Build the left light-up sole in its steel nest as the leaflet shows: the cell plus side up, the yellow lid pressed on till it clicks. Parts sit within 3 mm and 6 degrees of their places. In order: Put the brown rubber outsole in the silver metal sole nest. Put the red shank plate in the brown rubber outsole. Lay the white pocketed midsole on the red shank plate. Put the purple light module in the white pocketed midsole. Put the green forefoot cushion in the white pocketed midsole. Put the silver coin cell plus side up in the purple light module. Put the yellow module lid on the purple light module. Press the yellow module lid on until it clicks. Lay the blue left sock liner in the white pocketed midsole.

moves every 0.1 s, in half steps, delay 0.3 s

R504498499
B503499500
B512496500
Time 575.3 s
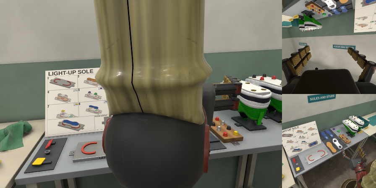C517 R530526353534507594406495534132e515418286

R501496502 B523493500
B532490500
R500500507 B535489500
B533489500
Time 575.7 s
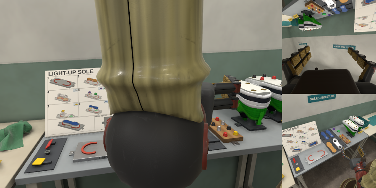C517 R530526355533506594406495534132e514418288

B525492500
B514495500
hold
hold
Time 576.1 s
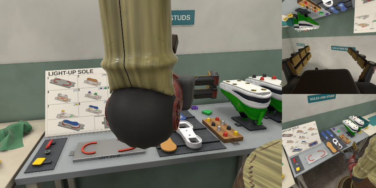C517 R527526370534507594406496534132e512418302

hold
hold
hold
hold
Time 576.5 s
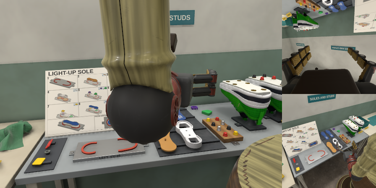C517 R527526371533506594406495534132e512418305

hold
hold
R507486502495508494460
R512476509489516488460
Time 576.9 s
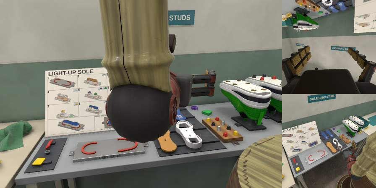C517 R527526372534507594406496534132e512418305

R517464515481524485460
R521458517475530481500
R521456517471532479500
R519458515470530480460
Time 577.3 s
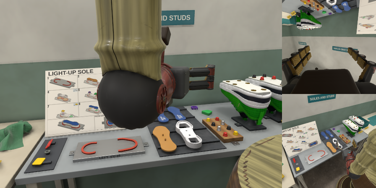C517 R528523373541510591409503541132e515415307

R517460515467528483460
R515462513465528487460
R515464513462526489463
R514468512460524490500
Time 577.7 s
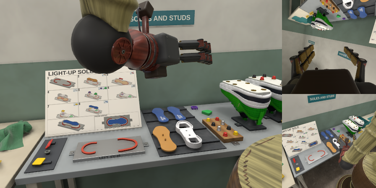C517 R532515376561521577421525556106e526406311

R511470514458522494500
R510474513459522499500
R508478514458518501500
R507482515456516506500
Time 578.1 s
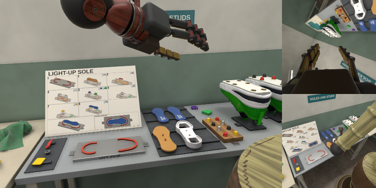C517 R534509379575535556434547559070e536400315

R504484515457512510500
R502486516457510513500
R501492517458508517500
R499496521460506520500
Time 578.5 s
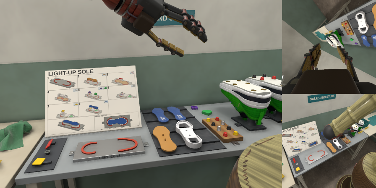C517 R535505382580551533440562550065e542397318

R495500524461504525500
R495502524463500528500
R495506526467498533500
R495510529471494535500
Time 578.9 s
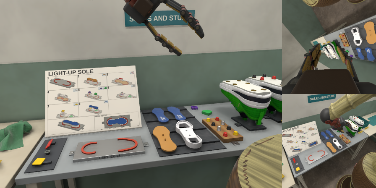C517 R534504386573567511433566534065e546396322

R493516533475492537500
R491520537479490539500
R490526540483488541500
R493530543489484541500
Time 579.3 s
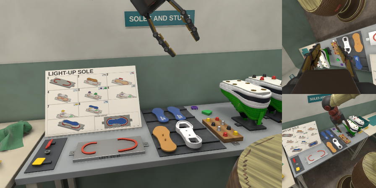C517 R532506392556583495419556518065e551395326

R495536546494482542500
R495540549501482542500
R498544550507480540500
R499544548511480537500
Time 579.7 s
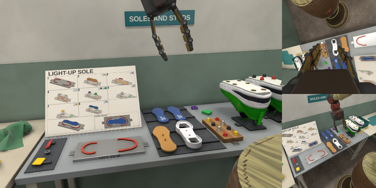C517 R530512401531594490405532505065e555396330

R501538537512484529500
R501528527510490520500
R501512514507494510500
hold
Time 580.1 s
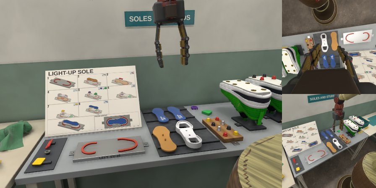C517 R529522411506600496400506492065e559396333

hold
hold
hold
hold
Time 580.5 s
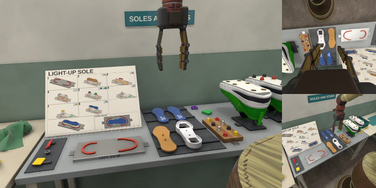C517 R529524414500600500401500489065e561396334

R503498498
R505496496
hold
hold
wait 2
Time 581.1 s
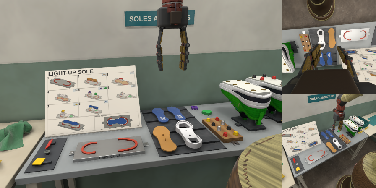C517 R529524414500600500401500489065e561396334

R502500499
R502506499e496512508
R503518498e498522507
R503528498e498536507
R502538499e496542508
R502546499e496546511
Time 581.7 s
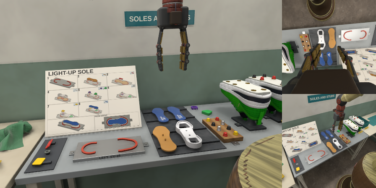C517 R529525414500600500401500489065e561397334

R502548499e496546511
R502544499e496546511
R502538499e498544507
R503536498e498544507
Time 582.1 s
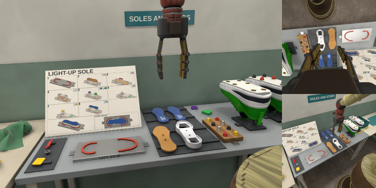C517 R529533414500600500401500489065e561404334

R503536498e498544507
R503536498e498542507
R502536499e498542507
R502536499e498542507
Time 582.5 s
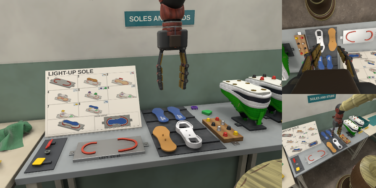C517 R529542414500600500401500489065e561413334

R502536499e498542507
R502536499e498542507
R502536499e498542507
R502536499e498542507
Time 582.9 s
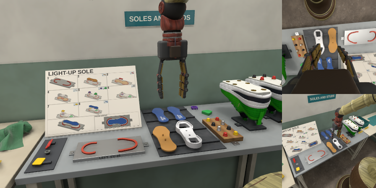C517 R529550414500600500401500489065e561421334

R502534499e498542507
R502536499e498542507
R502534499e498542507
R503536498e498542507
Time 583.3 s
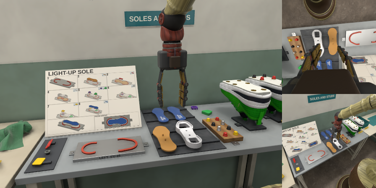C517 R529558414500600500401500489065e561429335

R502534499e498542507
R502538499e498542507
R502536499e498542507
R503536498e498542507
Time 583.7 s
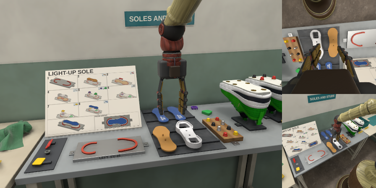C517 R529566414500600500401500489065e561437334

R502534499e499540506
R502528499e500540503
R502518499e500534500
hold
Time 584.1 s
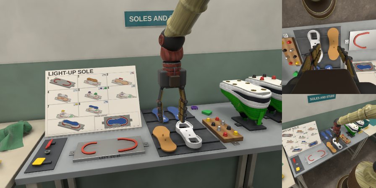C517 R529574414500600500401500489065e561445334

hold
hold
hold
hold
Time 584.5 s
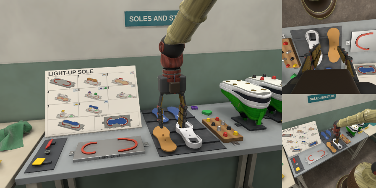C517 R529579414500600500401500489065e561451333

hold
R487514502500498503500
R474532505500496503500
R466552505500494500500
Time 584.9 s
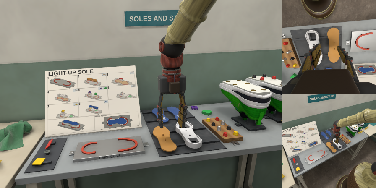C517 R529579414500600500401500489065e561450334

R471558505500494500500
R484552502
R497536500
R503516498
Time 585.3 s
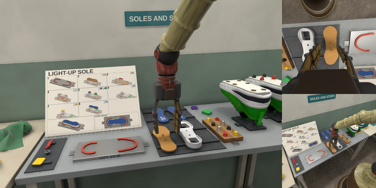C517 R524586415500600500401500486065e558453338

hold
hold
R502498499500500500471
hold
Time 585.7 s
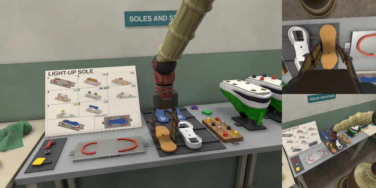C517 R523593415499600500401499485065e555456343

hold
hold
hold
hold
hold
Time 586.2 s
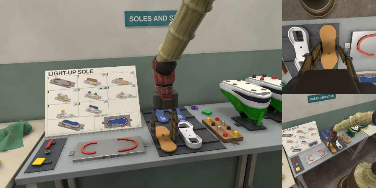C517 R523593415500600500401500485064e555456343

hold
hold
R503498500
hold
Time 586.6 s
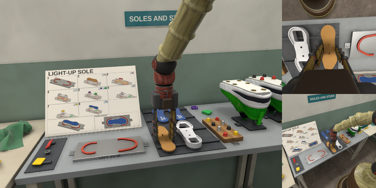C517 R523593415500600500401500485044e555456343

hold
R500476500501502502496
R493456498501506502500
R471448495500526500500
R446460488499546498500
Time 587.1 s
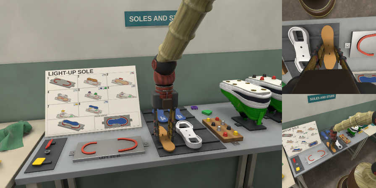C517 R523593415500600500401500485038e555456343

R429478486499558498500
R426488486499562498500
R428492485498562501500
R426494486498564501500
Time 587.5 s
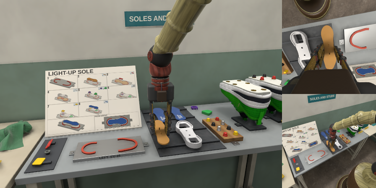C517 R517585414500600500400500502038e555454339

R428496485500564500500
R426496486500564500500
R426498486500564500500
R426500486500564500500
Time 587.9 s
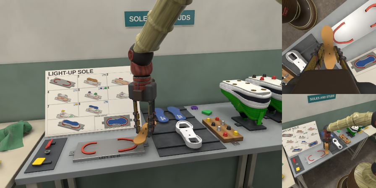C517 R502584412500600499410501544037e548456340

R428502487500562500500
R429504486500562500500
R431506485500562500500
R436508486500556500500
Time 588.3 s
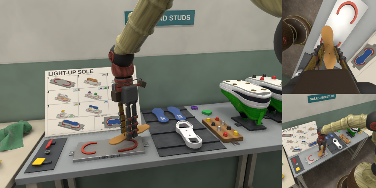C517 R486584409501600498439502579037e540459341

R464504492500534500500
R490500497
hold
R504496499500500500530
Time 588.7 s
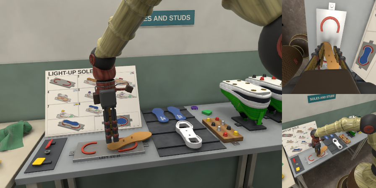C517 R471586407502600498476502597034e532463343

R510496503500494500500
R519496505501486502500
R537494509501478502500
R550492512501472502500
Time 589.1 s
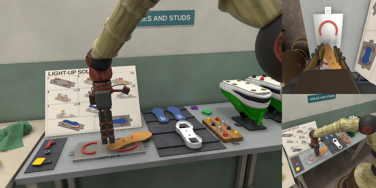C517 R470586406502600498482503598034e531463343

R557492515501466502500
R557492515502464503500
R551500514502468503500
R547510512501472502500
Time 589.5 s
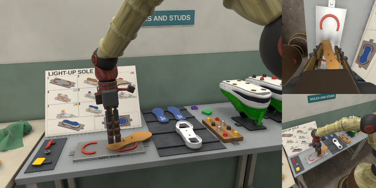C517 R476586408501600499469502595048e535462343

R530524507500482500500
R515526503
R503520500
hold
